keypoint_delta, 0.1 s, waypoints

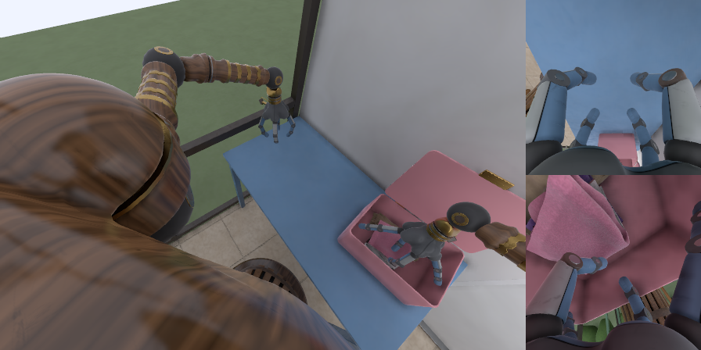R 500 771 122, -21 96 -18, -63 -28 -73, 38, tips 0 -29 179, 146 0 157, 0 29 179, -146 0 157. L 74 725 705, 11 98 -17, 12 15 98, 90, tips 0 55 179, 55 0 179, 0 -55 179, -54 0 179. Base. Head 35 58. Camera 1686, 0 85 53, 100 0 0

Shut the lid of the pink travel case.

R500492500503501504497499497t500500500i500500500m500500500r500500500 L499500500500500496502501505t500500500i500500500m500500500r500500500 B500500500 E499500
